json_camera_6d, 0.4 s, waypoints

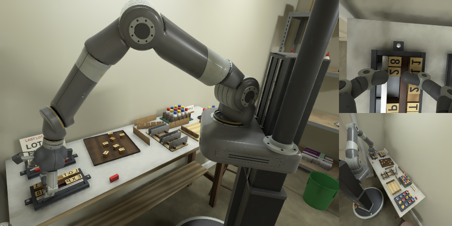R -444 268 667, -30 92 25, -64 -39 66, 24, tips 0 -25 157, 30 123 158, 0 22 160, -30 123 158. Base. Camera 571, 6 -92 -39
{"arm": {"position": [-0.444, 0.268, 0.667], "rotation": [-0.705, -0.039, -0.708, -0.641, -0.392, 0.660], "gripper": 0.024, "thumb": [0.000, -0.025, 0.157], "index": [0.030, 0.123, 0.158], "middle": [0.000, 0.022, 0.160], "ring": [-0.030, 0.123, 0.158]}, "base": [0.000, 0.000, 0.000]}

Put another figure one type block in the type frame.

{"arm": {"position": [-0.406, 0.222, 0.719], "rotation": [-0.449, 0.116, -0.886, -0.868, -0.292, 0.402], "gripper": 0.024, "thumb": [0.000, -0.025, 0.157], "index": [0.030, 0.124, 0.157], "middle": [0.000, 0.023, 0.160], "ring": [-0.030, 0.125, 0.157]}, "base": [0.000, 0.000, 0.000]}
